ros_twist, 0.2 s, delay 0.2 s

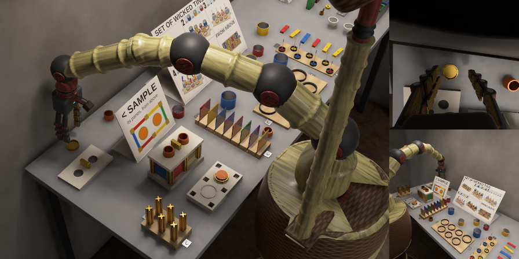R 787 333 72, 10 3 -99, 26 -96 0, 62. Base. Camera -300 985 1398, 44 -52 -74, -75 -66 2

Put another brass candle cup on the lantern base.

twist: {linear: {x: -0.001, y: 0.000, z: -0.010}, angular: {x: 0.00, y: 0.00, z: 0.00}}
gripper: {position: 0.063}
cmd_vel: {linear: {x: 0.000, y: 0.000}, angular: {z: 0.00}}
